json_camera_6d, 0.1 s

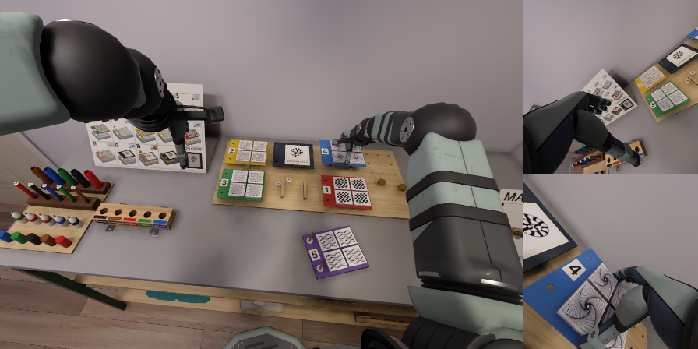R 296 -85 837, 1 64 77, 9 -77 63, 81, tips 13 -20 98, 18 95 101, 3 97 101, -12 110 92. L -148 -57 440, 0 63 77, 21 76 -62, 81, tips 13 10 103, 18 -89 104, 3 -89 105, -11 -90 102. Base. Camera 1457, 0 -63 -77
{"right": {"position": [0.296, -0.085, 0.837], "rotation": [-0.996, -0.069, 0.063, 0.093, -0.769, 0.633], "gripper": 0.081, "thumb": [0.013, -0.020, 0.098], "index": [0.018, 0.095, 0.101], "middle": [0.003, 0.097, 0.101], "ring": [-0.012, 0.110, 0.092]}, "left": {"position": [-0.148, -0.057, 0.440], "rotation": [0.978, -0.161, 0.133, 0.209, 0.756, -0.620], "gripper": 0.081, "thumb": [0.013, 0.010, 0.103], "index": [0.018, -0.089, 0.104], "middle": [0.003, -0.089, 0.105], "ring": [-0.011, -0.090, 0.102]}, "base": [0.000, 0.000, 0.000]}

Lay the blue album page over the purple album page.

{"right": {"position": [0.297, -0.085, 0.839], "rotation": [-0.996, -0.070, 0.062, 0.094, -0.768, 0.634], "gripper": 0.081, "thumb": [0.013, -0.012, 0.101], "index": [0.018, 0.089, 0.103], "middle": [0.003, 0.092, 0.103], "ring": [-0.012, 0.110, 0.092]}, "left": {"position": [-0.146, -0.058, 0.441], "rotation": [0.978, -0.160, 0.134, 0.209, 0.756, -0.620], "gripper": 0.081, "thumb": [0.013, 0.010, 0.103], "index": [0.018, -0.089, 0.104], "middle": [0.003, -0.089, 0.105], "ring": [-0.011, -0.090, 0.102]}, "base": [-0.008, 0.016, 0.000]}
